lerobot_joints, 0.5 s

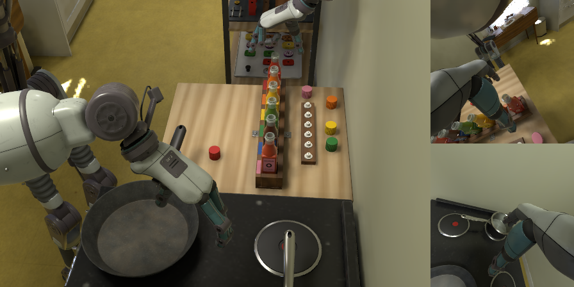R joints 101 49 -83 95 -116 71 -132, 805 -245 324, 0 0 -100, 100 0 0, 119, tips 21 -14 152, 30 130 154, 6 130 155. L joints 89 60 -82 81 113 -112 -128, 591 461 187, -1 1 -100, 89 45 0, 85, tips 22 14 152, 22 -129 153, 9 -54 93. Torso joints 554. Base. Camera 1191 -673 1084, -42 56 -71, 83 55 -5
{"right_j1.pos": 100.5, "right_j2.pos": 49.4, "right_j3.pos": -83.5, "right_j4.pos": 94.5, "right_j5.pos": -116.1, "right_j6.pos": 70.9, "right_j7.pos": -131.8, "right_grip.pos": 100, "right_thumb_x.pos": 21.3, "right_thumb_y.pos": -13.6, "right_thumb_z.pos": 151.9, "right_index_x.pos": 30.0, "right_index_y.pos": 129.6, "right_index_z.pos": 153.6, "right_middle_x.pos": 5.7, "right_middle_y.pos": 130.3, "right_middle_z.pos": 154.5, "left_j1.pos": 88.5, "left_j2.pos": 60.3, "left_j3.pos": -82.3, "left_j4.pos": 80.7, "left_j5.pos": 112.6, "left_j6.pos": -111.8, "left_j7.pos": -128.4, "left_grip.pos": 71, "left_thumb_x.pos": 21.6, "left_thumb_y.pos": 13.6, "left_thumb_z.pos": 151.8, "left_index_x.pos": 22.1, "left_index_y.pos": -129.2, "left_index_z.pos": 152.7, "left_middle_x.pos": 8.7, "left_middle_y.pos": -54.1, "left_middle_z.pos": 93.2, "t1.pos": 554.4, "forward.pos": 0.0, "left.pos": 0.0, "turn_left.pos": 0.0}

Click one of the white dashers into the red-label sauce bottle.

{"right_j1.pos": 100.2, "right_j2.pos": 49.3, "right_j3.pos": -83.6, "right_j4.pos": 94.3, "right_j5.pos": -116.1, "right_j6.pos": 70.7, "right_j7.pos": -131.9, "right_grip.pos": 100, "right_thumb_x.pos": 21.2, "right_thumb_y.pos": -13.5, "right_thumb_z.pos": 151.9, "right_index_x.pos": 30.0, "right_index_y.pos": 129.5, "right_index_z.pos": 153.6, "right_middle_x.pos": 5.7, "right_middle_y.pos": 130.2, "right_middle_z.pos": 154.5, "left_j1.pos": 87.8, "left_j2.pos": 62.5, "left_j3.pos": -80.0, "left_j4.pos": 78.4, "left_j5.pos": 119.1, "left_j6.pos": -102.2, "left_j7.pos": -109.4, "left_grip.pos": 44, "left_thumb_x.pos": 21.8, "left_thumb_y.pos": -8.8, "left_thumb_z.pos": 153.1, "left_index_x.pos": 21.4, "left_index_y.pos": -105.3, "left_index_z.pos": 154.7, "left_middle_x.pos": 8.8, "left_middle_y.pos": -54.1, "left_middle_z.pos": 93.1, "t1.pos": 555.8, "forward.pos": 0.1, "left.pos": 0.0, "turn_left.pos": 0.0}
